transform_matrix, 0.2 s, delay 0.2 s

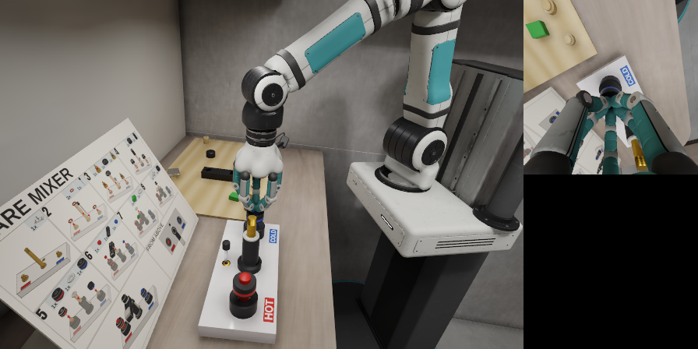R 477 100 117, 0 0 -100, 12 99 0, 6, tips 0 -10 144, 11 -4 145, 7 9 145, -7 10 145, -12 -4 145. Base. Camera 577 654 501, -17 -86 -48, -99 15 7
matrix: -0.993 0.117 0.003 0.477 0.117 0.993 0.000 0.100 -0.003 0.001 -1.000 0.117; gripper: 0.006; thumb: 0.000 -0.010 0.144; index: 0.011 -0.004 0.145; middle: 0.007 0.009 0.145; ring: -0.007 0.010 0.145; little: -0.012 -0.004 0.145
base: 0.000 0.000 0.000

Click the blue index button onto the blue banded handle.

matrix: -0.993 0.117 0.000 0.476 0.117 0.993 -0.002 0.099 0.000 -0.002 -1.000 0.116; gripper: 0.032; thumb: 0.000 -0.023 0.147; index: 0.022 -0.007 0.147; middle: 0.014 0.020 0.146; ring: -0.015 0.020 0.147; little: -0.024 -0.008 0.147
